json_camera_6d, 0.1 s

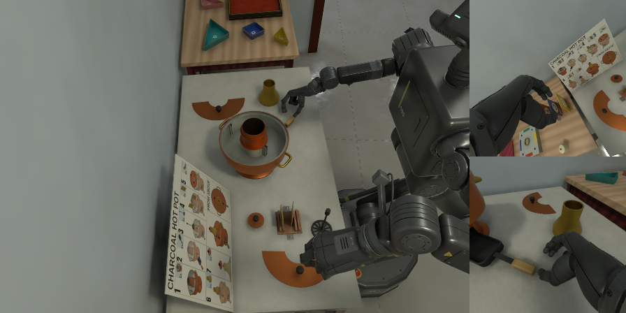R 244 -196 1566, -26 86 43, -79 -45 42, 36, tips 15 22 124, 24 72 125, 6 72 125, -10 40 66, -21 39 60. L 188 209 729, 6 56 83, 100 -6 -3, 36, tips 15 -21 124, 24 -72 126, 6 -73 125, -10 -40 65, -21 -39 59. Base. Camera 1932, -6 -57 -82
{"right": {"position": [0.244, -0.196, 1.566], "rotation": [-0.553, 0.237, -0.799, -0.792, -0.447, 0.415], "gripper": 0.036, "thumb": [0.015, 0.022, 0.124], "index": [0.024, 0.072, 0.125], "middle": [0.006, 0.072, 0.125], "ring": [-0.010, 0.040, 0.066], "little": [-0.021, 0.039, 0.060]}, "left": {"position": [0.188, 0.209, 0.729], "rotation": [-0.030, -0.826, 0.563, 0.998, -0.059, -0.033], "gripper": 0.036, "thumb": [0.015, -0.021, 0.124], "index": [0.024, -0.072, 0.126], "middle": [0.006, -0.073, 0.125], "ring": [-0.010, -0.040, 0.065], "little": [-0.021, -0.039, 0.059]}, "base": [0.000, 0.000, 0.000]}

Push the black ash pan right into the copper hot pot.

{"right": {"position": [0.237, -0.188, 1.561], "rotation": [-0.545, 0.235, -0.805, -0.797, -0.443, 0.410], "gripper": 0.036, "thumb": [0.015, 0.021, 0.124], "index": [0.024, 0.072, 0.125], "middle": [0.006, 0.072, 0.125], "ring": [-0.010, 0.040, 0.066], "little": [-0.021, 0.039, 0.060]}, "left": {"position": [0.188, 0.209, 0.729], "rotation": [-0.030, -0.825, 0.564, 0.998, -0.059, -0.034], "gripper": 0.036, "thumb": [0.015, -0.021, 0.124], "index": [0.024, -0.071, 0.126], "middle": [0.006, -0.073, 0.125], "ring": [-0.010, -0.040, 0.065], "little": [-0.021, -0.039, 0.059]}, "base": [0.000, 0.000, 0.000]}
